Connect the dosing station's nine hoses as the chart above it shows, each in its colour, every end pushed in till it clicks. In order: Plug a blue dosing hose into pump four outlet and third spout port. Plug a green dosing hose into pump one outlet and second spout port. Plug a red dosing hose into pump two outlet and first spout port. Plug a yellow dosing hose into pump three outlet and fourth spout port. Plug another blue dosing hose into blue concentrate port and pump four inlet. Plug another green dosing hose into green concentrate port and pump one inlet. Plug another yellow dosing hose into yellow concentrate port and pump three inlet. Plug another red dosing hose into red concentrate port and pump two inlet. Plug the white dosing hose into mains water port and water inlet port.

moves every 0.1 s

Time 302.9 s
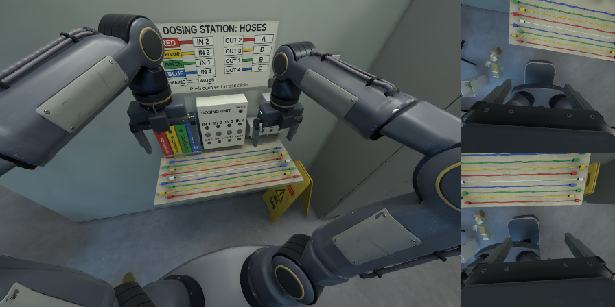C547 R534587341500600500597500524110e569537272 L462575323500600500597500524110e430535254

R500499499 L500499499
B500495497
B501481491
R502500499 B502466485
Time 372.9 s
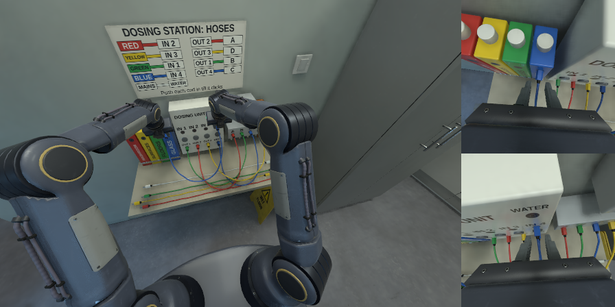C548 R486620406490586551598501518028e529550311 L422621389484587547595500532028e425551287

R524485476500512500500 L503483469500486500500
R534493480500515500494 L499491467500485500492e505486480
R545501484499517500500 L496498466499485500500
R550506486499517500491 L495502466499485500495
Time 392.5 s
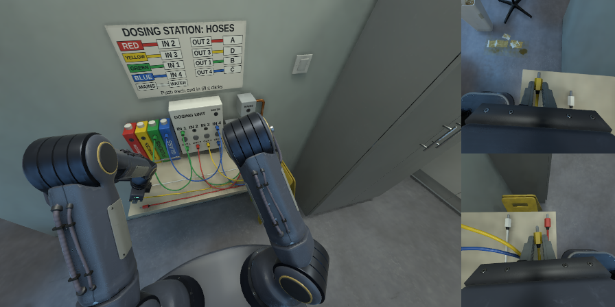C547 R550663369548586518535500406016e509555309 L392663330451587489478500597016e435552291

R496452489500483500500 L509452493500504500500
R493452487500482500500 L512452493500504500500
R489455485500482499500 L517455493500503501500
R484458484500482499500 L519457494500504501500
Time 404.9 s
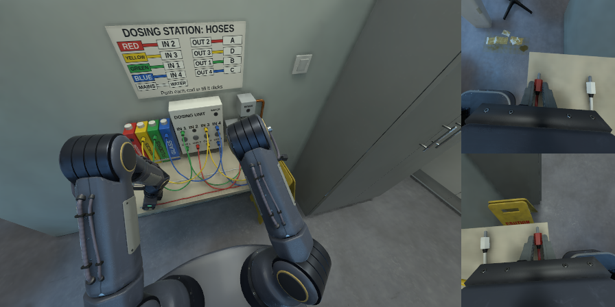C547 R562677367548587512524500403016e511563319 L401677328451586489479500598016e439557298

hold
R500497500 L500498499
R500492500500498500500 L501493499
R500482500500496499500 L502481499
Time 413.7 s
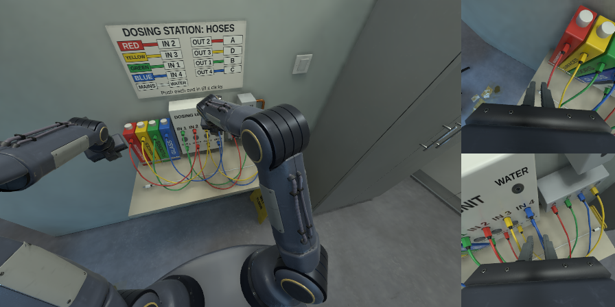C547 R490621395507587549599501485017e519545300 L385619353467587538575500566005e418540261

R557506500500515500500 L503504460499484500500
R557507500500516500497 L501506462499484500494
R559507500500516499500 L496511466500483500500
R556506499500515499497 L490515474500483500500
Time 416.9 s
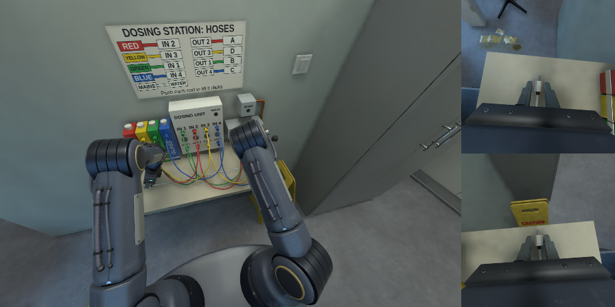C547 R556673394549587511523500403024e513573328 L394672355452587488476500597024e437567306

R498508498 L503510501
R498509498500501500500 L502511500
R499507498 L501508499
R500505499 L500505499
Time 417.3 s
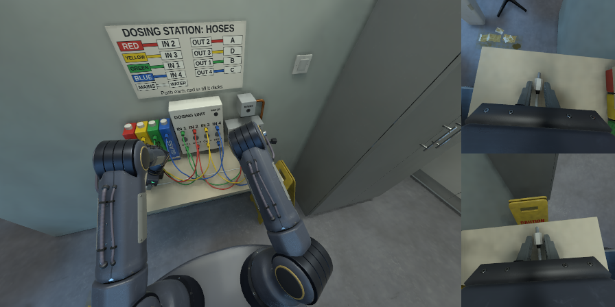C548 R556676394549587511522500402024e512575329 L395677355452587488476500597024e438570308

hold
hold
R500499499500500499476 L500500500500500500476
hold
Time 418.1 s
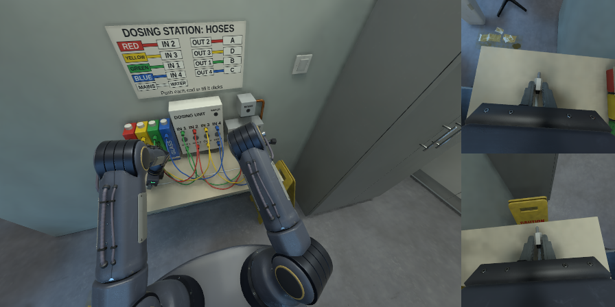C547 R556677394549586511522500402016e512576329 L395677355452587488476500597016e438570308

hold
hold
R500497499500499500500 L501497499
R500492498 L502492498
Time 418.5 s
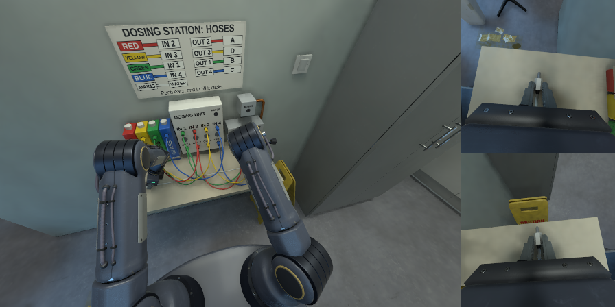C548 R556677393549586511522500403016e512575329 L395677355452587488476500597016e438570308

R500481496500499500500 L503480496
R500470494500498500500 L504470494500502500500e498481485
R500460491500496501500 L506459492500503500500e498474478
R500453488500495500500 L507453489500504500500e499470473
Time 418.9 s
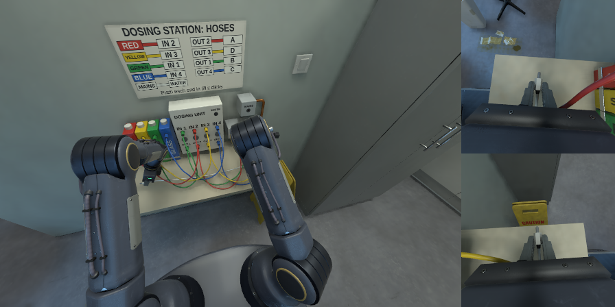C548 R556665391548587513526500403016e514566322 L397665353452587490478500598016e438561301

R500451484500494500500 L509451486500505500500
R499452480500494500500 L511451483500506500500
R498455476500494500500 L513452479500506501500
R498456472500494499500 L515455476500506501500
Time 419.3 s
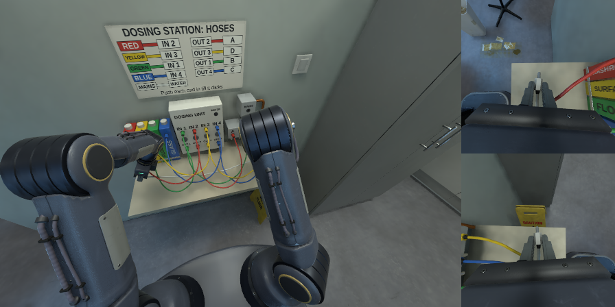C548 R555642382546587518536501407016e518551308 L402642344450587495488499599016e438547286

R497457470500494499500 L517456474499506500500
R497459470499494500500 L517457474499506500500
R497459471499494500500 L517457475500506500500
R497460473500494500500 L519459477500506500500
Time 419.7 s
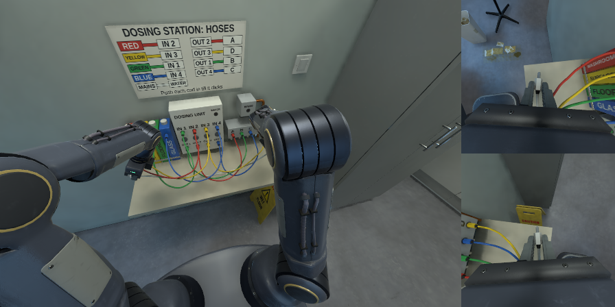C547 R553624370544587523545500411016e525539289 L409623334450587500498499600016e436538266

R496464480500492500500 L524464485499508500500
R495469490499489499500 L529470496499511500500
R494477504499486499500 L535479510499514500500
R492481514500484500500 L541485520500516500500
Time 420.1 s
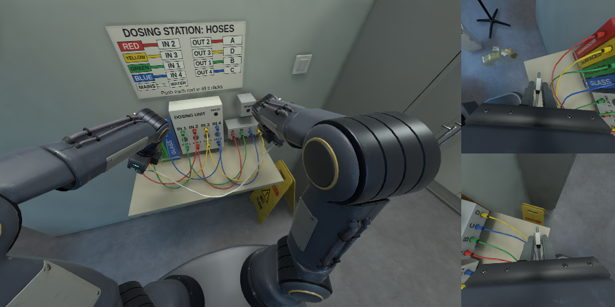C547 R551613367541587529558500419016e536534278 L421612334451587506513500599016e435535258

R492484519500483500500 L545489525500517500500
R491485520500482500500 L547490527500518500500
R491485521501481500500 L547490528501519500500
R491486521501481500500 L547490527501519499500
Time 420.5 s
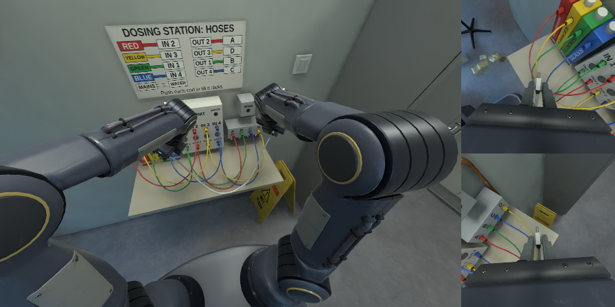C547 R547606377530587540580500440016e541534279 L443607347454587521542500591016e442536263

R490486520501481500500 L547490527500519499500
R490488520500482500500 L546490527500519500500
R489492520500482500500 L545490526501518500500
R488496520500482501500 L546491526501518500500
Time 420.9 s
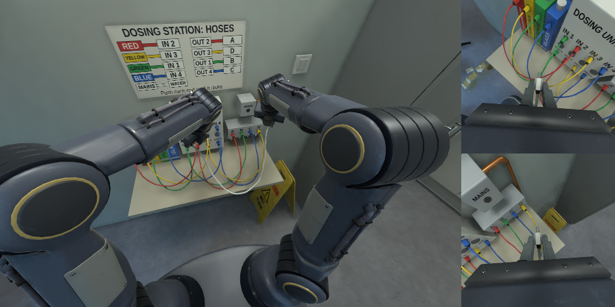C547 R542602387518587546593500464016e544535283 L463603358462587533565500576016e449539270

R487500520500482501500 L546491526500518500500
R486504522500481500500 L546491528500519499500
R486507521501482500500 L537495531501518499500
R485507520501482500500 L530499535501519500500
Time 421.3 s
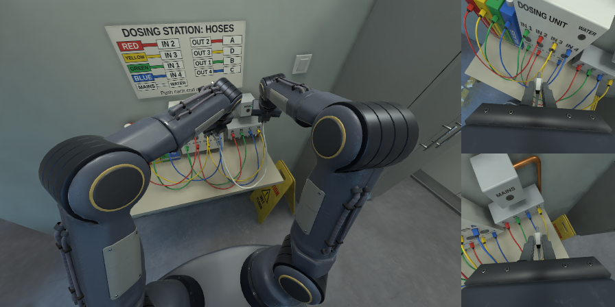C547 R536605396505587549600500491016e544537290 L482601372473587542584500555016e457544279

R486507519500482500500 L520506540501518500500
R486507521500481500500 L511511546500518500500
R486507522501484500500 L504513547500516499500
R487506523501487500500 L500512545501513499500
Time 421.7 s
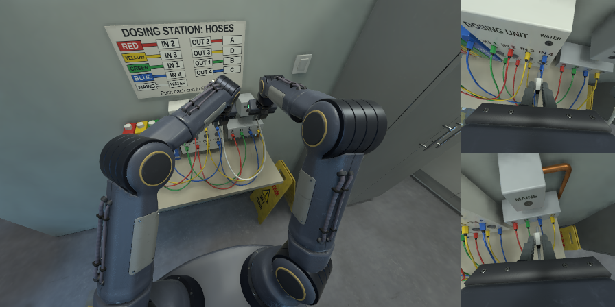C548 R530608406492587549599500516016e545541299 L487605391484587546595500532016e460554292

R488505522500490500500 L497509538501509500500
R491504521500494500500 L495507531501506500500
R494502515 L495504520
R496500509 L496501510
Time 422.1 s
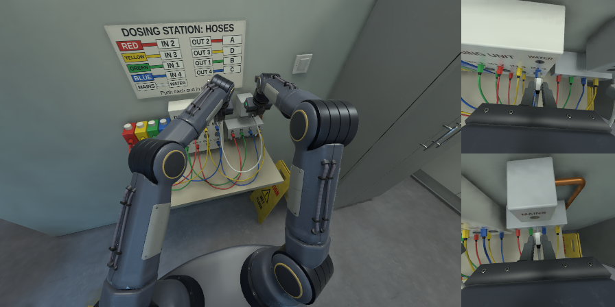C548 R527610414488587548597500524016e543546308 L486608403488587548597500525016e462565303

R498499503 L498499503
R499499500
L499499499500500500500
hold
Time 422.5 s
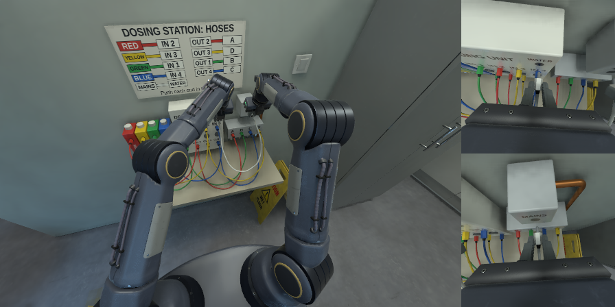C548 R527610415488587548597500524016e543547309 L486608404488587548597500524016e462567304

hold
hold
hold
L498499497
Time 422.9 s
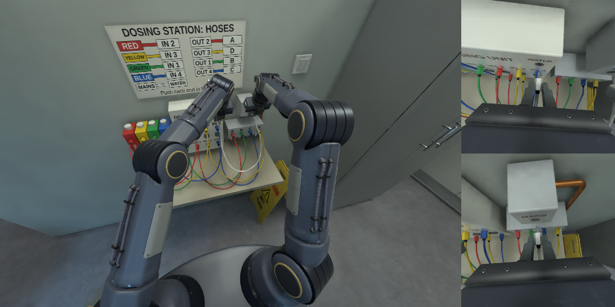C548 R527610415488587548597500524016e542547309 L486608404488587548597500524016e462567304

R499498498
hold
R499499498
hold
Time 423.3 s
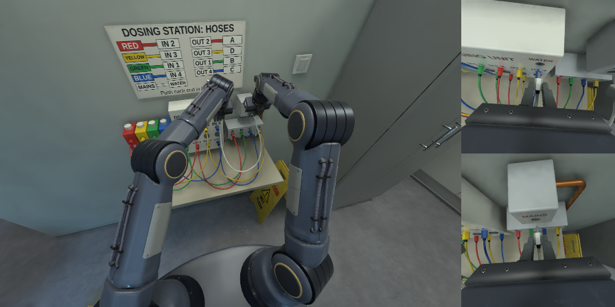C548 R527610415488587548597500524016e542547309 L485608404488587548597500524016e462566304

hold
R498499499 L499499500
R497499501 L498500502
R496499502 L498501503499500500500
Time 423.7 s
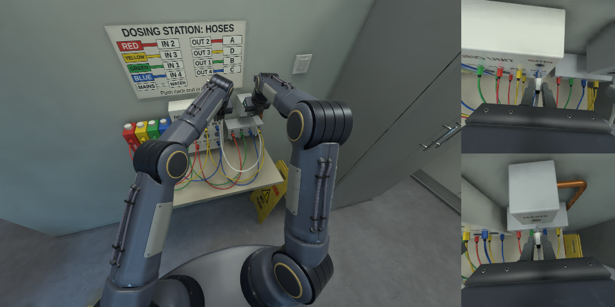C548 R526610416488587548597500524016e542547310 L485609405488587548597500525016e462567304

R497500502 L498501503
R498499503 L498500503
R498499503 L498499503
R498499503 L498499503
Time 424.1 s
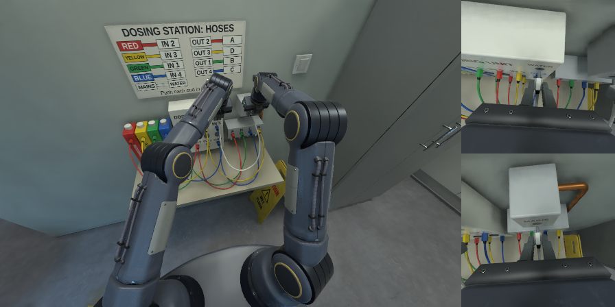C548 R526610418488587548597500524016e541548311 L485609407488587547597500524016e463571307

R498499504 L498499503
R499499504 L497499502
R499498502 L497499502
R499497500 L499497501
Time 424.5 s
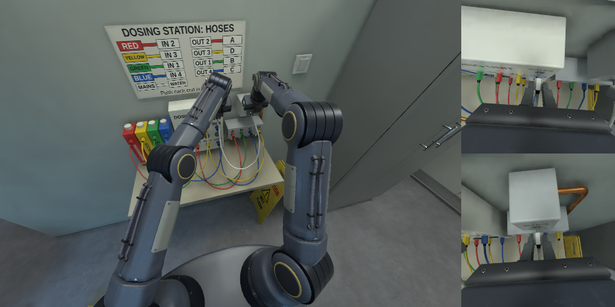C548 R525610419488587548597500524016e541550313 L484609409488587548597500524016e465575309

R497498500 L500499500
R497499500 L500500500500500500500
R497500500 L500501500
R498501501 L499502500
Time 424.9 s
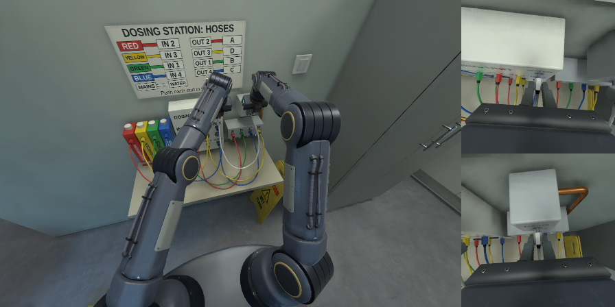C547 R525610420489587548597499523016e540550314 L484609410488587547597501525016e466578311

R498501502 L498501501
R498500504 L497501503
R498500505 L497501503
R497500505 L497501502
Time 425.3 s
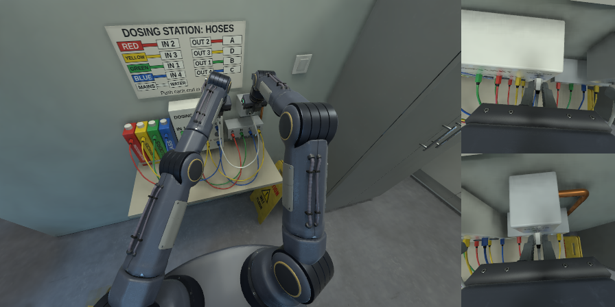C547 R525610421488587548597500524016e540551315 L484609411488587547597500524016e468583313

R497500504
hold
hold
R498500503
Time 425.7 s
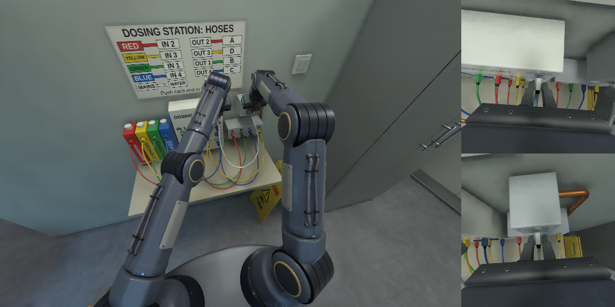C547 R525610422489587548597500524016e540552317 L484609411488587548597500524016e468585314

hold
R498499504 Le497497498
R497499506 L497501501501500500500
R496499508 L496501502e499502501
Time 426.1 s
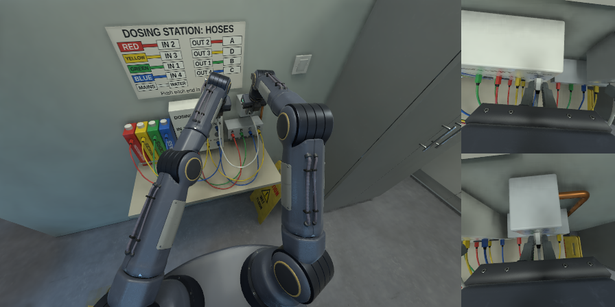C547 R524610423489587547597500524016e539553317 L484609411488587548597500524016e467582313

R496499508 Le503512504
R496499508
R496499509502500501500
hold
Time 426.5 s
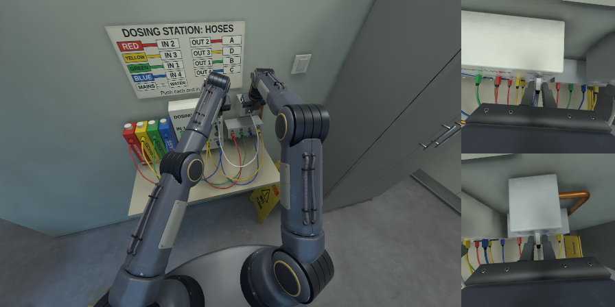C547 R524610424488588546597500524016e539554319 L483608412489587548597500523016e467584314

hold
hold
hold
hold
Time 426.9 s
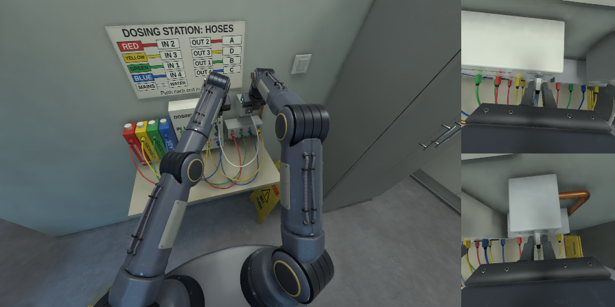C547 R524610424488588546597500524016e539554319 L483608412489587548597500523016e467584314

L497501502
L496501503
hold
hold
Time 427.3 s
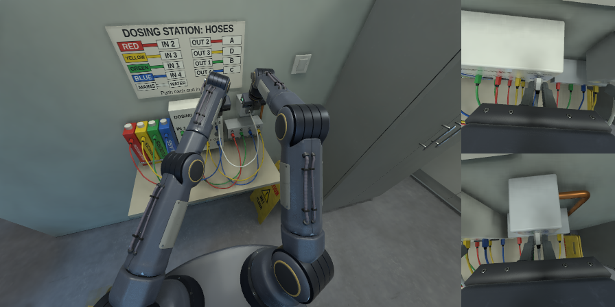C547 R524610424488588546597500524016e539554320 L483608412489587548597500523016e468585314

hold
hold
Le497498499
hold
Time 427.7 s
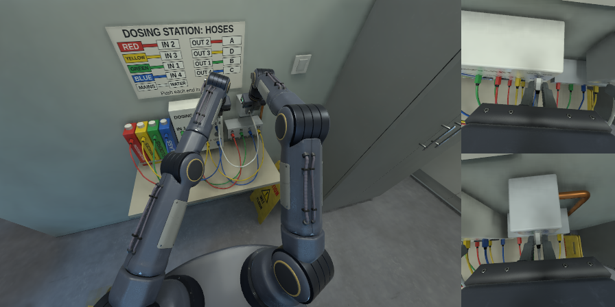C547 R524610424488588546597500524016e539554320 L483609412489587548597500523016e467585314

hold
L495502504501500500500
L494502505e498501500
Le500503501
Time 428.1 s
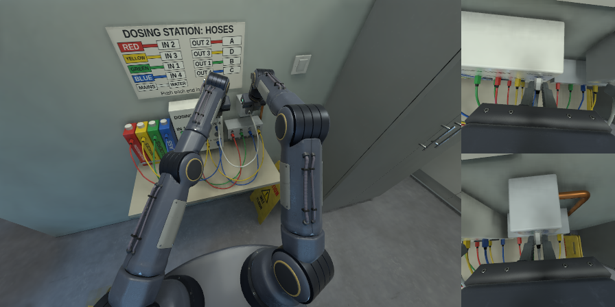C547 R524610424488588546597500524016e539554320 L483609412490587548597499523016e467585314

hold
hold
hold
hold
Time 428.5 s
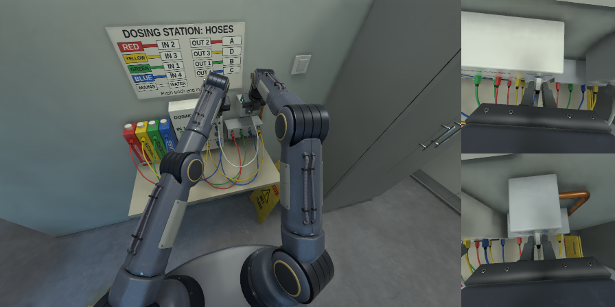C547 R524610424488588546597500524016e539554320 L483609412490587548597499523016e467585315

hold
hold
L495502505
Re497503502 L494502505e499502501
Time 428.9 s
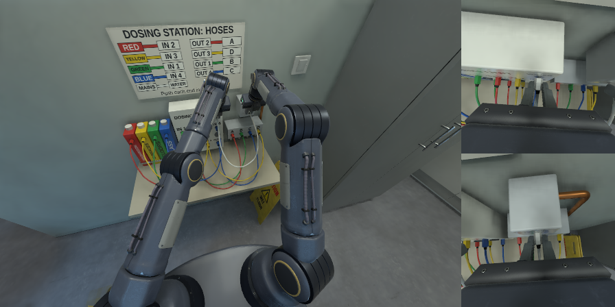C547 R524611424488588546597500524016e539554320 L483609412490587548597499523016e467585315

L494502505502499500500
Le499501501
hold
hold
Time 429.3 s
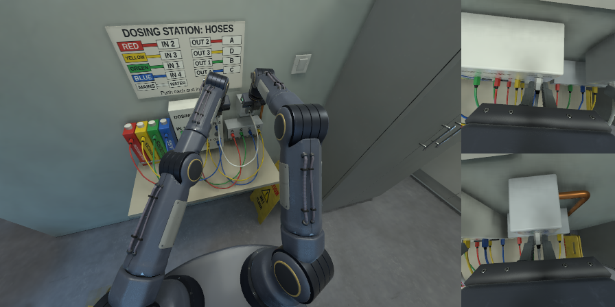C547 R524610424488588546597500524016e538554319 L483608413490586549597498523016e467584314

hold
R496499508 L495502502e498496501
R497500507503500500515 L495502502500499501514e496494497
R497500505503500500512 L495502501500499501512
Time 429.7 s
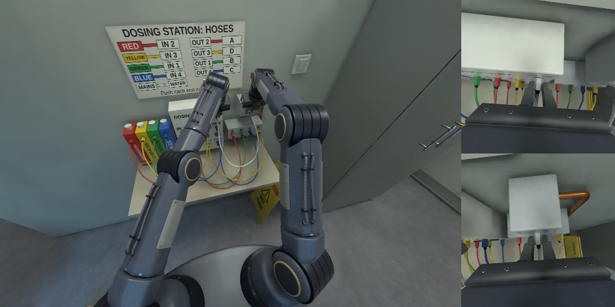C547 R524610423489588546597500524016e538554319 L483609413490586549597499523016e466583314

R498499502 L495502500
R498498500 L496500498
R499495497 L500495494
R500487489 L503486487
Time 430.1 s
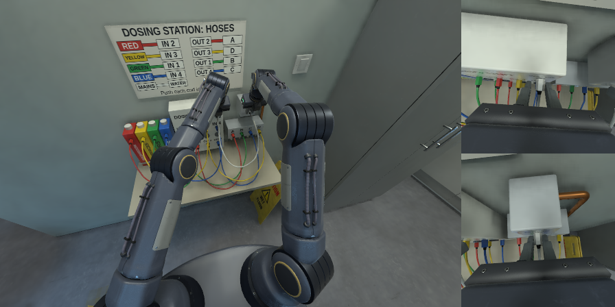C548 R525609422489587547597500524024e539552316 L483608411489586549597499524028e465578310

R503478480501500501513 L504479479
R509474469 L505474467
R514475462500500500512 L504475459500500500512
R519479456 L502478452
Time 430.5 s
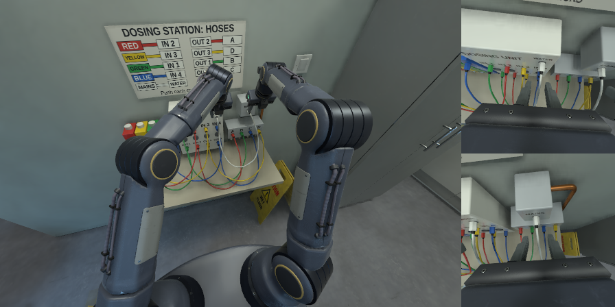C547 R529599408488587548597500524040e544544304 L485598397488586550597499524028e459560299

R522485454500500500510 L501484448500500499521
R525489453 L499488445
R527492454500500500510 L497491445499500500516
R526493457 L497492449
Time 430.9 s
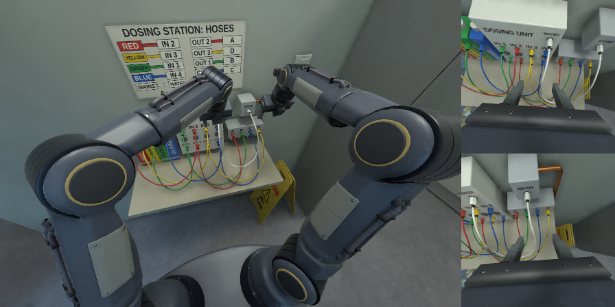C547 R540595389488586549597500524059e557537285 L484593375489586550597499524059e451544280

R522493462 L498493455
R516495471 L498495466
R509497482 L498497478
R504499491 L499499489
